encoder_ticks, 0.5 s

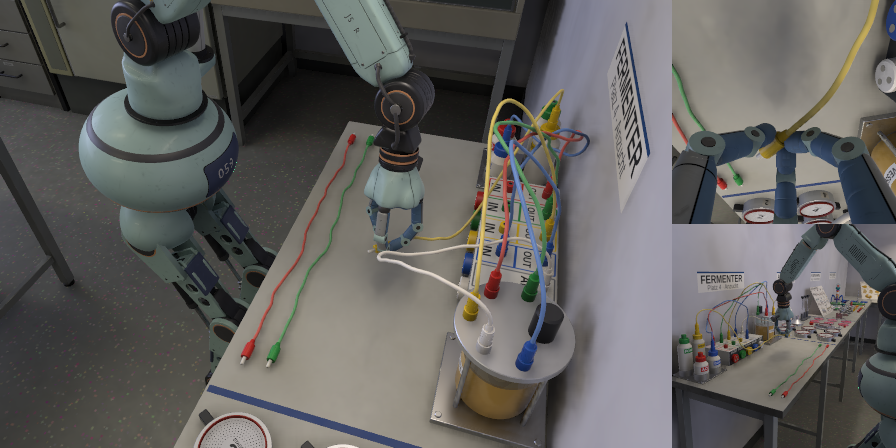R joints 17 34 99 -15 37 35, 485 -199 104, 1 -20 -98, 77 -62 14, 6, tips 0 -17 145, 5 6 142, -7 6 143. Torso joints 289. Base. Camera 602 -827 756, -23 69 -69, 95 31 -1
2236,2440,3177,1873,2463,2451,6,0,-17,145,5,6,142,-7,6,143,289,0,0,2048

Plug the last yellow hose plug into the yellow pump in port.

2222,2346,3322,1820,2191,2612,4,0,4,134,-11,-6,129,11,-7,128,289,0,0,2048
